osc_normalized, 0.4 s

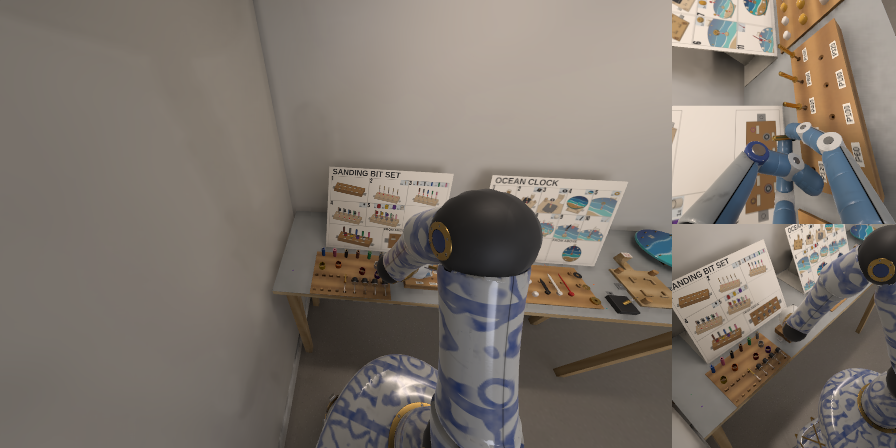R 517 50 928, 69 -44 -58, -46 35 -82, 16, tips 0 28 99, 9 5 148, -9 6 147. Base. Camera 15 180 1541, 64 25 -72, 36 -93 0

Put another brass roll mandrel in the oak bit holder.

[-0.002, 0.005, -0.059, 0.000, 0.000, 0.000, 0.98, 0.000, 0.000, 0.000, 0.000, 0.000, 0.000, 0.000, 0.000, 0.000, 0.000, 0.000, 0.000]
